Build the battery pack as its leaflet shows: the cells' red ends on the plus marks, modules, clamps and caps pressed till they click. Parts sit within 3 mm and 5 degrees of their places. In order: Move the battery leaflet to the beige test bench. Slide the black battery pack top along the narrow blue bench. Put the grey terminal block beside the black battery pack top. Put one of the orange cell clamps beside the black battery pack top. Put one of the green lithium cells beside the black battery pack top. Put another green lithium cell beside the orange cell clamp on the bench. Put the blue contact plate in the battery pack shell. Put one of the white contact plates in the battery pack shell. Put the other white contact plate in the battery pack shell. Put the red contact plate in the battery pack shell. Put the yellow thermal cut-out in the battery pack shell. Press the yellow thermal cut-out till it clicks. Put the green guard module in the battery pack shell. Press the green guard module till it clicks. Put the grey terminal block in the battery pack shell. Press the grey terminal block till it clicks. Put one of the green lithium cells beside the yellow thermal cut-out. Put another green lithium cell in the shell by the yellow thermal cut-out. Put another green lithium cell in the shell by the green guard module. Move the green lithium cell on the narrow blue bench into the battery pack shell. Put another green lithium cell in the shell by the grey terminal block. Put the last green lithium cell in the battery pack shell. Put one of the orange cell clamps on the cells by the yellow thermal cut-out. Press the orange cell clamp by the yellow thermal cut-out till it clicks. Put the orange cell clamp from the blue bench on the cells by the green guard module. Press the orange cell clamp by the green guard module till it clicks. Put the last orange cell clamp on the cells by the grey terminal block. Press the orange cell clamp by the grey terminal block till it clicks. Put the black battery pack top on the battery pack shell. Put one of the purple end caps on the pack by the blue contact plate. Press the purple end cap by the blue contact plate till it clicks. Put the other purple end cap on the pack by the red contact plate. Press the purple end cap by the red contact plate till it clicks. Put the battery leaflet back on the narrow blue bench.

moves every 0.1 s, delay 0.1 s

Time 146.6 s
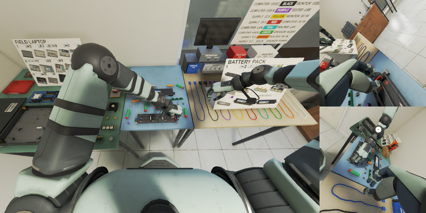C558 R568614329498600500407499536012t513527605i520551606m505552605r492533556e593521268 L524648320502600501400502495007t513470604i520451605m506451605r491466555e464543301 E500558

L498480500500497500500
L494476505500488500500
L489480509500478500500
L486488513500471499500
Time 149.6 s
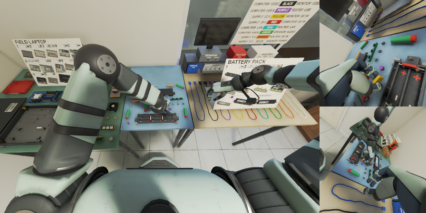C558 R568614329498600500407499536012t513527605i520551606m505552605r492533556e593521268 L510651335500600500462499407017t513476604i520446605m506445605r491466555e465543301 E500558

Lt500495500i500505500m500505500
Lt500496500i500505500m500505500
Lt500496500i500505500m500505500
Lt500501500m500505500
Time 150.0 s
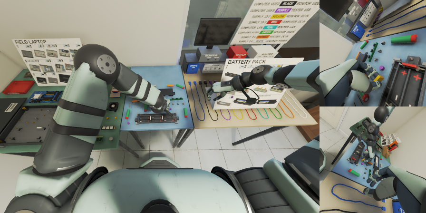C558 R568614329498600500407499536012t513527605i520551606m505552605r492533556e593521268 L510651335500600500462499407007t513470605i520451605m506451605r491466555e465543301 E500558

Lt500495498i499501499m499501499
Lt501489496i499503498m499503497r500500498
Lt501485495i499504498m499504497
Li499505498r500500497
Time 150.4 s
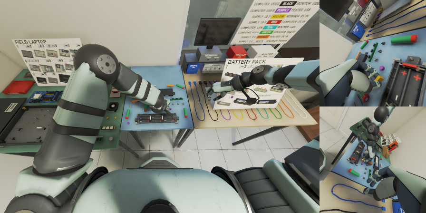C558 R568614329498600500407499536012t513527605i520551606m505552605r492533556e593521268 L510651335500600500462499407005t513470604i520453605m505453605r491466555e465543301 E500558

Lt501488496
Li498506498r500500498
Lr500500498
L499498499
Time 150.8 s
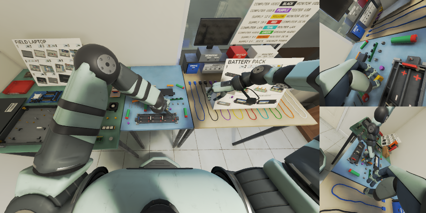C558 R568614329498600500407499536012t513527605i520551606m505552605r492533556e593521268 L510651335500600500462499407003t513469604i520452605m505452605r491466552e465543301 E500558

L499490499t501489496r500500498
L497481498500499500500
L487475495500496500500r500499498
L475476492500492500500
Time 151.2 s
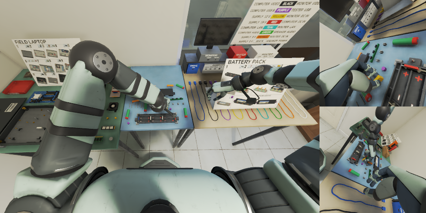C558 R568614329498600500407499536012t513527605i520551606m505552605r492533556e593521268 L510647335500600500463499407003t512469604i519452605m505452605r491466550e464540300 E500558

L460484488500487500500
L449494486500484500500r500499498
L444499485500482500500
L446500485500482500500
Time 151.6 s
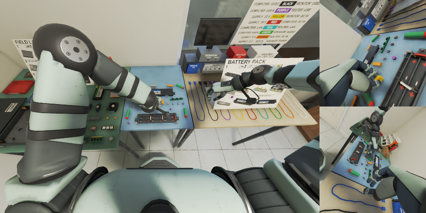C558 R568614329498600500407498536012t513527605i520551606m505552605r492533556e593521268 L495640331500600500479499402003t512469604i519452605m505452605r491465548e457532296 E500558

L454502486500485500500
L465505489500489500500
L480509493500494500500
L492512497
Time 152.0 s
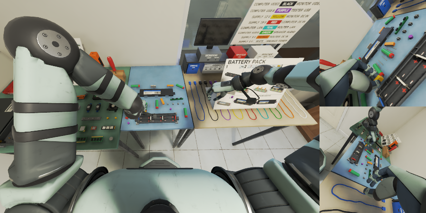C558 R568614329498600500407499536012t513527605i520551606m505552605r492533556e594521268 L476641326500600500500500400003t512469604i519452605m505452605r491465547e450530296 E500558

L499508499500500501500
L500503499
hold
hold
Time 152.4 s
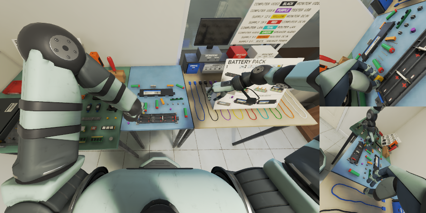C558 R568614329498600500407499536012t513527605i520551606m505552605r492533556e593521268 L474645325500600499502499400003t512469604i519452605m505452605r491465547e451533297 E500558

L499503500502497499500
L499507500503495499500
L500509500
L500508499
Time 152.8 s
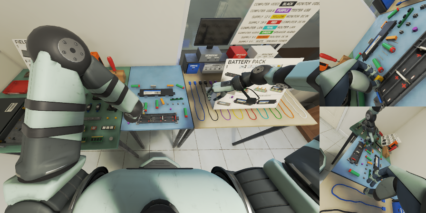C558 R568614329498600500407499536012t513527605i520551606m505552605r492533556e594521268 L474646326500600502506502400003t512469604i519452605m505452605r491465547e454534298 E500558

L499505499
hold
hold
hold
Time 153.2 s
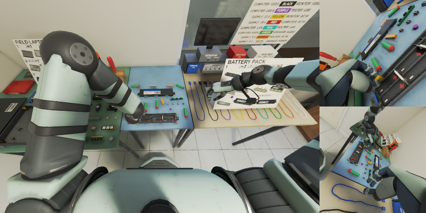C558 R568614329498600500407499536012t513527605i520551606m505552605r492533556e593521268 L474648326500600502506502400003t512469604i519453605m505452605r491465547e455536300 E500558

Lt500492497i500504498m500504498r500499500
Lt500497499i500501499m500501499r500499500
Lt500501500i500499500m500499500r500501500
Lr500501500
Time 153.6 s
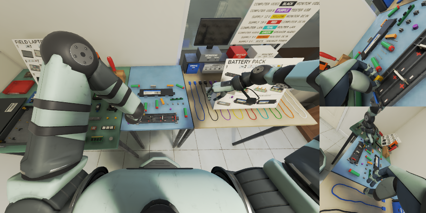C558 R568614329498600500407499536012t513527605i520551606m505552605r492533556e593521268 L474648326500600502506502400006t512470604i520452605m505451605r491464547e455537300 E500558

Lt500501500i500499500m500499500
Lt500501500i500499500m500499500
Lt500503500i500497500m500497500
Lt500502500m500498500
Lm500498500r500501502
Lr500501504
Lt501501500i500499500m500499500r500501506
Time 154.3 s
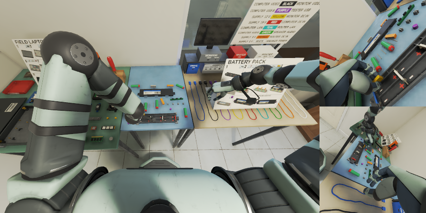C558 R568614329498600500407499536012t513527605i520551606m505552605r492533556e593521268 L474649326500600502506502400011t512473604i520449605m505449605r491465547e455537300 E500558

hold
L499499499r500500504
L499495499r500500503
L499491499
